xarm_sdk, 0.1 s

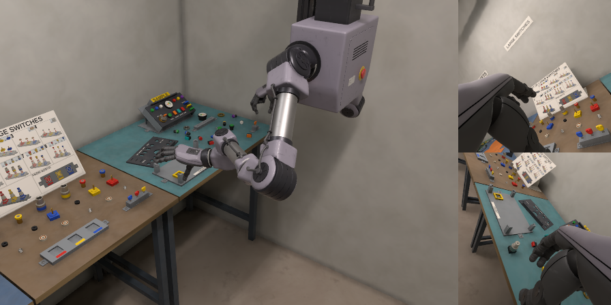R 410 -286 199, 0 0 -100, 80 60 0, 45, tips 15 17 124, 23 77 126, 5 77 125, -11 40 66, -27 37 60. L 378 373 227, 60 22 -77, -72 -26 -64, 96, tips 15 12 123, 26 -105 124, 5 -106 125, -16 -106 122, -40 -102 103. Base. Camera -487 1266 981, 50 -71 -49, -82 -58 1
right.set_servo_cartesian([409.9, -286.0, 198.9, -180.0, -0.1, 127.0])
right.set_gripper_position(396)
right.move_thumb(15.2, 17.0, 124.4)
right.move_index(23.2, 76.7, 125.5)
right.move_middle(5.0, 76.9, 125.1)
right.move_ring(-11.3, 39.8, 66.2)
right.move_little(-27.0, 37.4, 59.5)
left.set_servo_cartesian([378.2, 373.2, 227.4, -140.0, 0.0, -70.2])
left.set_gripper_position(850)
left.move_thumb(15.0, 12.0, 123.1)
left.move_index(25.9, -105.5, 124.4)
left.move_middle(5.0, -106.2, 125.3)
left.move_ring(-16.1, -106.3, 121.7)
left.move_little(-39.7, -102.0, 103.2)
base.move(0.0, 0.0, 0.0)

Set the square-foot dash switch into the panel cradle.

right.set_servo_cartesian([433.7, -258.1, 198.9, -180.0, -0.1, 136.5])
right.set_gripper_position(287)
right.move_thumb(15.2, 16.0, 124.4)
right.move_index(23.2, 74.7, 125.5)
right.move_middle(5.0, 74.9, 125.1)
right.move_ring(-11.3, 40.8, 66.2)
right.move_little(-27.0, 38.4, 59.5)
left.set_servo_cartesian([378.4, 373.4, 227.4, -140.0, -0.1, -70.2])
